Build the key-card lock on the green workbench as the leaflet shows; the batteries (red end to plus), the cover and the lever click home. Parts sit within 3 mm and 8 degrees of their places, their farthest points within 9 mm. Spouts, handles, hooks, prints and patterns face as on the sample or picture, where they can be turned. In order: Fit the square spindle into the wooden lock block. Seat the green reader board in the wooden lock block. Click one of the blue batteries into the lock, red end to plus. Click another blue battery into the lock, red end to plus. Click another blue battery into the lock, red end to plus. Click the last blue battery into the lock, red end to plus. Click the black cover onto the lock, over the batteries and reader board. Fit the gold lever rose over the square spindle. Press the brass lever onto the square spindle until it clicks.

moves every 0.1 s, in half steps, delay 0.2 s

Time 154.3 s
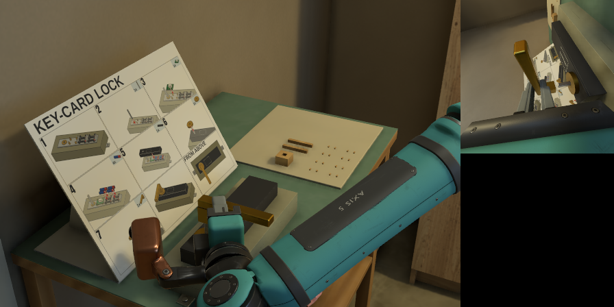C530 R494640449489500599501600500014

R502510501
R502510501500498500500
R502510501
R503510502
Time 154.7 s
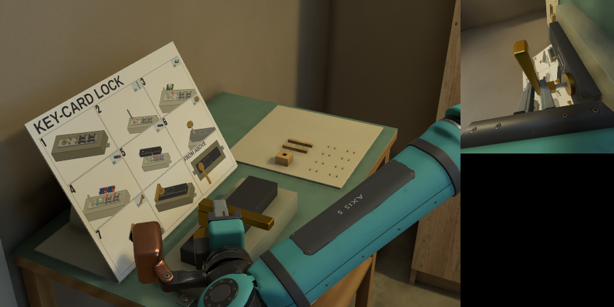C530 R494642449489500599501600500014

R503510502
R503510502
R503510499
R503510499
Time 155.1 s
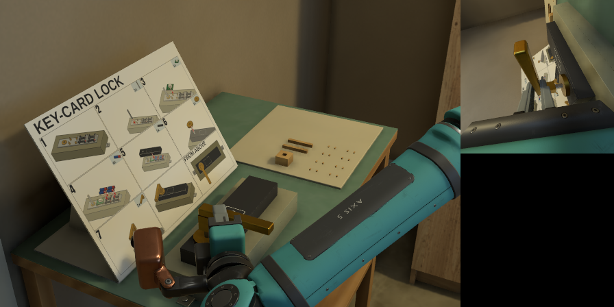C530 R494644449488500599501600500014

R503508499
hold
R503498502
hold
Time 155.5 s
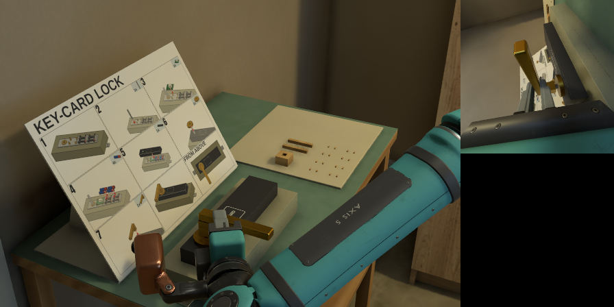C530 R494647449488500599501600500014

hold
R502502501
R502508501
R502514501
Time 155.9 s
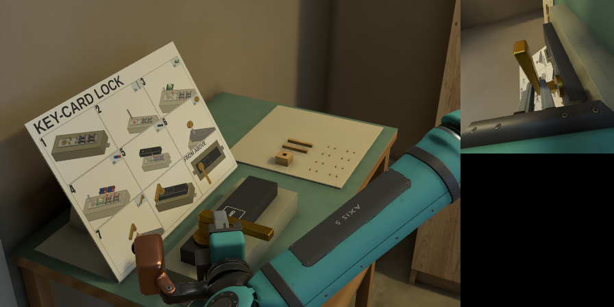C530 R494647449488500599501600500014

R502514504
R501516503
R501512503
R501504503
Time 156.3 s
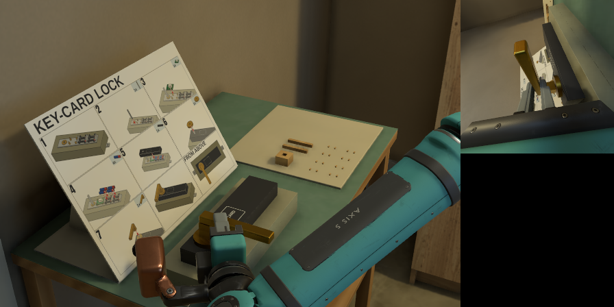C530 R494648449488498599499600501014

R500496504
R500494504
hold
hold
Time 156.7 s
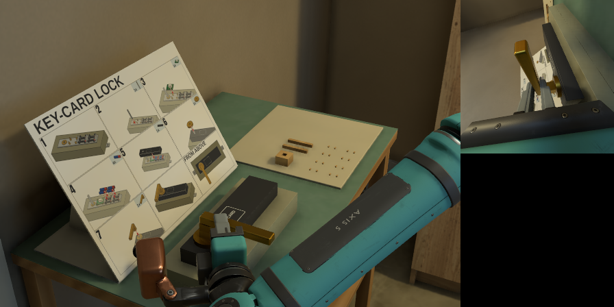C530 R495648448488499599499600501014

hold
R503496502
hold
hold
R503496502500500500500
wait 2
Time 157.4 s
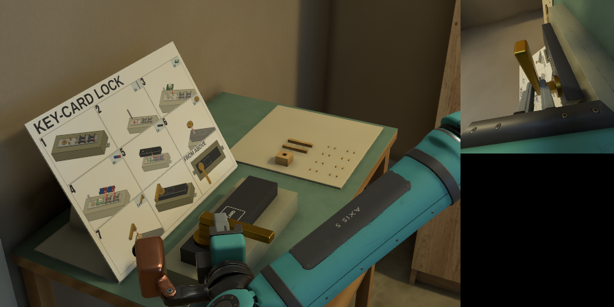C530 R494648449488500599500600500014

hold
hold
R502496501500500500513
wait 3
R504498498
R505498489
R505496477
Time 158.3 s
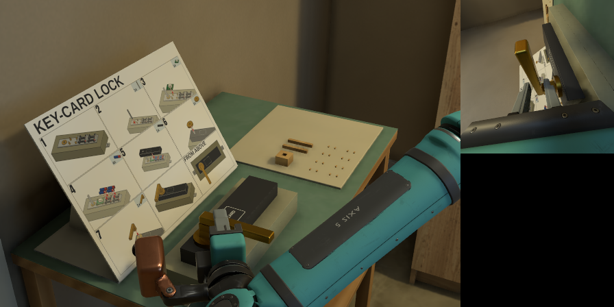C530 R494648449488500599500600500027

R506496461
R507492449
R509480439
R509458439
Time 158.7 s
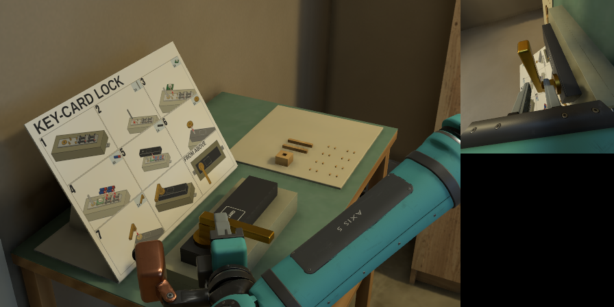C530 R495648445488500599500600500027

R509430453
R506416468
R505424484500502500500
R503446492
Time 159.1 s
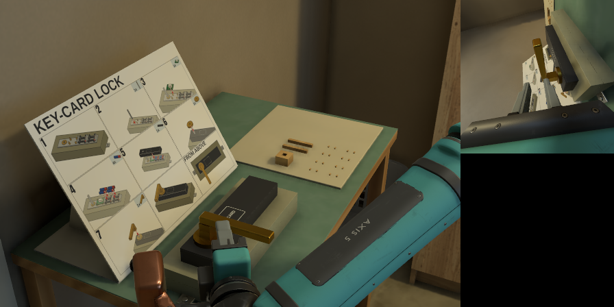C530 R496642435488500599501600500027

R502472497
hold
hold
hold
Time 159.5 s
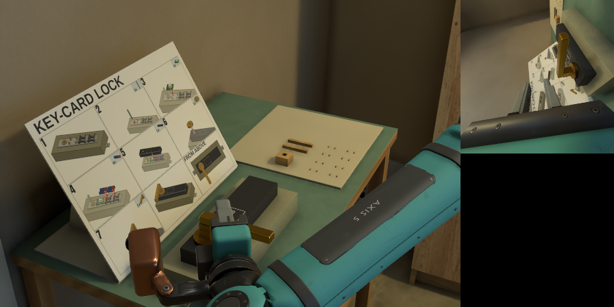C530 R496632432489500599501600500027

hold
hold
hold
hold
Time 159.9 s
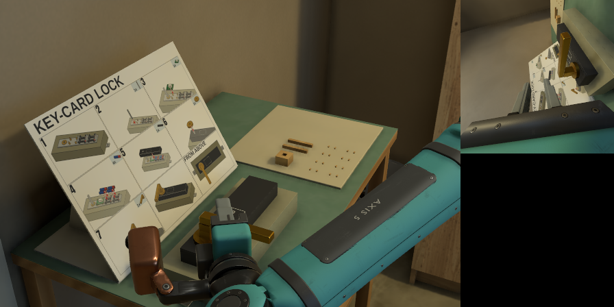C530 R496631432489500599501600500027

hold
hold
hold
hold
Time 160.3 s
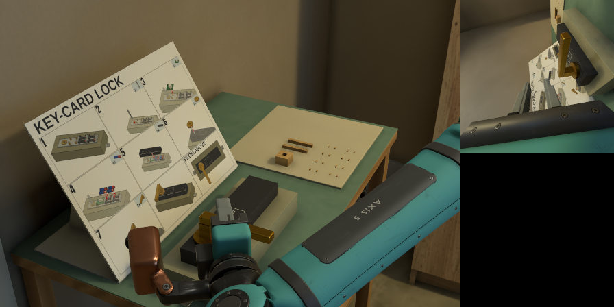C530 R496631432489500599501600500027

done
